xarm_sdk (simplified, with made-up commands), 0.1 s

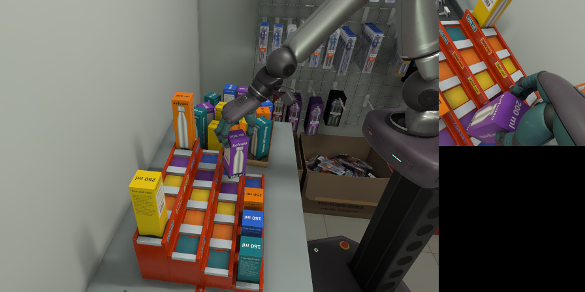R 554 -62 250, 0 -7 -100, 99 13 -1, 47, tips 15 14 125, 24 76 126, 6 77 125, -10 42 56, -22 42 51. Base. Camera 731 596 721, -16 -80 -59, -98 18 1
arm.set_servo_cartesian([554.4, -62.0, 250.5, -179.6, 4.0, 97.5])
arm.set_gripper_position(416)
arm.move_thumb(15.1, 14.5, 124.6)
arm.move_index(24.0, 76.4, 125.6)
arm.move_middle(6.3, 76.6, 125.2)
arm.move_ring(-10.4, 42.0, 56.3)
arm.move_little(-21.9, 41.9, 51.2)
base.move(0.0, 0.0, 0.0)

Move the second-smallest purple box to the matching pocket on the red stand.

arm.set_servo_cartesian([552.3, -60.6, 242.4, -180.0, 4.2, 115.5])
arm.set_gripper_position(284)
arm.move_thumb(16.2, 34.3, 121.5)
arm.move_index(22.9, 65.2, 123.8)
arm.move_middle(6.0, 66.4, 122.5)
arm.move_ring(-10.1, 41.9, 56.4)
arm.move_little(-21.3, 41.0, 51.8)
